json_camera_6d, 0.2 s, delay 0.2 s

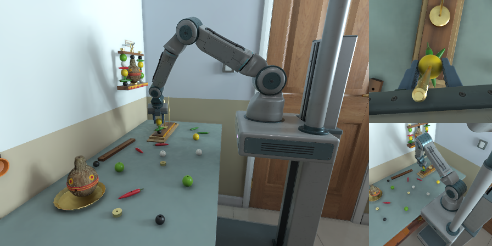R -156 -10 1180, -3 75 66, 100 -2 6, 38. Base. Camera 434, 1 -96 -28
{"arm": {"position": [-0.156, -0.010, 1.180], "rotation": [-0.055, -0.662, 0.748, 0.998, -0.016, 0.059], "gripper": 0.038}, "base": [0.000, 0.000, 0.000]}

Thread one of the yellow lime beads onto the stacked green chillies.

{"arm": {"position": [-0.157, -0.005, 1.181], "rotation": [-0.055, -0.662, 0.748, 0.998, -0.014, 0.061], "gripper": 0.031}, "base": [0.000, 0.000, 0.000]}
